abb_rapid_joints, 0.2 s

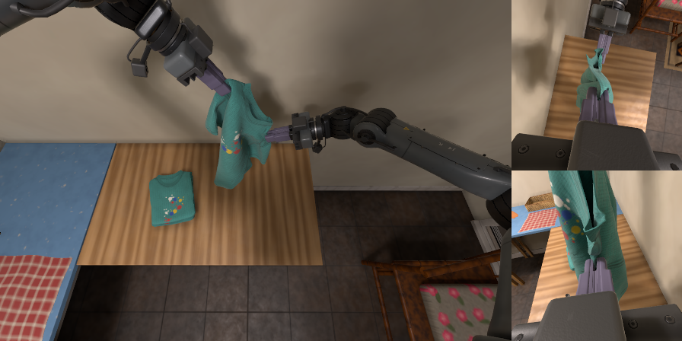R joints 81 45 -99 90 -16 37 64, 560 -42 417, 4 94 -35, 100 -3 1, 2. L joints 121 32 -105 86 -59 41 70, 561 70 606, 4 -54 -84, -100 -2 -4, 2. Torso joints 755. Base. Head 0 66. Camera 220 0 925, 41 0 -91, 0 -100 0
T_ROB_R: MoveAbsJ [80.7,44.7,-99.1,89.6,-15.7,36.7,63.8], vmax, fine, tool0;
T_ROB_R: g_MoveTo 2.5;
T_ROB_L: MoveAbsJ [121.0,32.2,-105.2,86.2,-59.3,40.5,69.5], vmax, fine, tool0;
T_ROB_L: g_MoveTo 2.5;
Set_torso [754.9];
Set_base [0.0,0.0,0.0];
Set_head [0.0,65.9];

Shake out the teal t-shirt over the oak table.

T_ROB_R: MoveAbsJ [74.8,43.9,-97.4,89.2,-10.7,39.5,63.0], vmax, fine, tool0;
T_ROB_R: g_MoveTo 0.0;
T_ROB_L: MoveAbsJ [120.3,33.8,-102.7,88.9,-59.2,41.7,71.7], vmax, fine, tool0;
T_ROB_L: g_MoveTo 0.0;
Set_base [-0.1,0.0,0.0];
